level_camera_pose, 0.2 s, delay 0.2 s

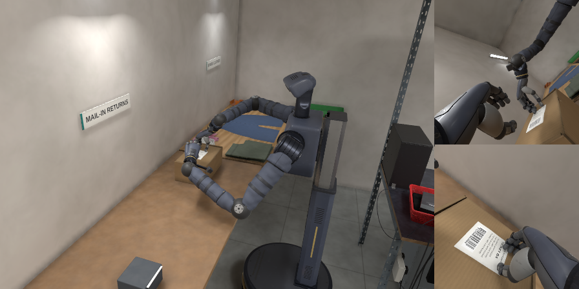R -68 803 1715, 1 100 -1, -94 1 34, 30, tips 15 24 124, 21 69 126, 4 69 125, -12 70 122, -27 72 109. L -99 734 1535, -9 49 87, -18 85 -50, 38, tips 15 -20 125, 21 -73 126, 4 -74 125, -13 -74 122, -28 -76 109. Base. Camera 1742, 1 41 91, 100 -3 0
R483701679501600499406501534030t500500500i500500500m500500500r500500500l500500500 L475683634491549587482585450038t500500500i500500500m500500500r500500500l500500500 B500500500

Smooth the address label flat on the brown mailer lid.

R483702679502600499406502534031i500502500 L475683632492549587482585450040t500501500
